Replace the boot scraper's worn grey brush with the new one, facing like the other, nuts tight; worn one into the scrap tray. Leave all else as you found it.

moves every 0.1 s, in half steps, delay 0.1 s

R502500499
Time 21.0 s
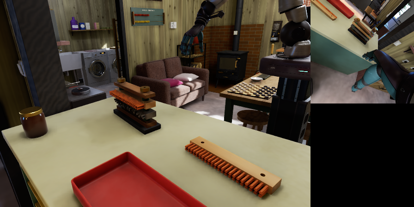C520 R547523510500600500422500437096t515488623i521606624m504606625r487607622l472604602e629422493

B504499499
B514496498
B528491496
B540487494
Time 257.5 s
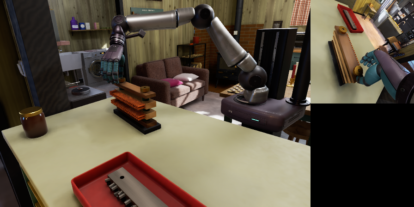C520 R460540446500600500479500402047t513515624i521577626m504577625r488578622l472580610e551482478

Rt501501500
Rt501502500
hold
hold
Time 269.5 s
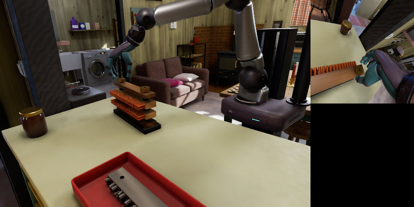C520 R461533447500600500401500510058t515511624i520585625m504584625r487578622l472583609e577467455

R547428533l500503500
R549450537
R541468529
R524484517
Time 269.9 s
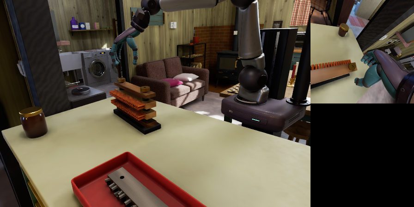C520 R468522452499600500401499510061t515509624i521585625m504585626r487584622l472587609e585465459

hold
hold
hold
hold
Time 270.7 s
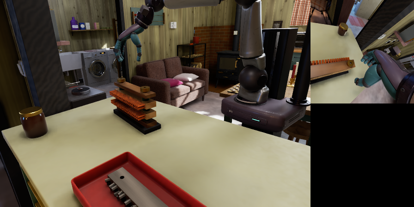C520 R470521453500600500401500510061t515509624i521585625m504585626r487584622l472587609e586465459

hold
R501498502
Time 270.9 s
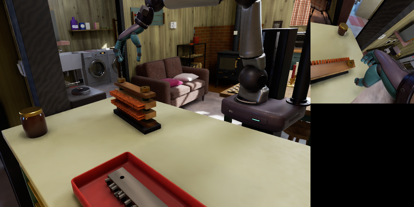C520 R470521453500600500401500510061t515509624i521585625m504585626r487584622l472587609e586465459

done
